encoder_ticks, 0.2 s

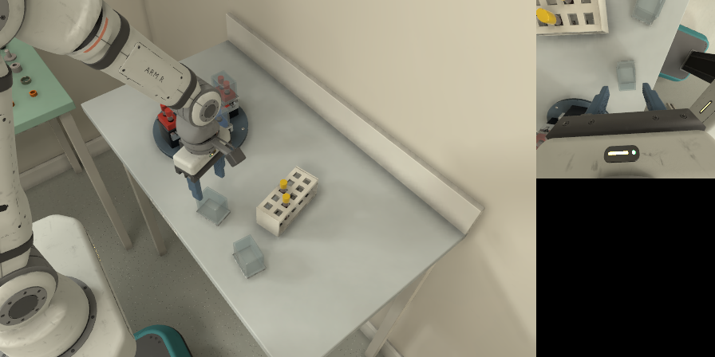R joints -15 14 132 0 34 -98, 423 98 105, 1 0 -100, -92 -39 -1, 60. Torso joints 515. Base. Camera 230 -432 818, 33 52 -79, 85 -53 1
1877,2210,3546,2051,2430,929,60,515,0,0,2048

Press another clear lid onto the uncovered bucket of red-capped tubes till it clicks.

1879,2242,3557,2046,2389,931,60,515,0,0,2048
